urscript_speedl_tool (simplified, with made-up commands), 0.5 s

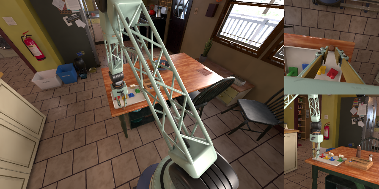R -185 775 626, 0 100 0, -93 0 -36, 29. Camera 838, 0 71 70, 100 0 0

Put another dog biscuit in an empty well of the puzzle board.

speedl(in_tool([0.002, 0.000, 0.042, 0.00, 0.00, 0.00]), a=5)
rq_move(202)
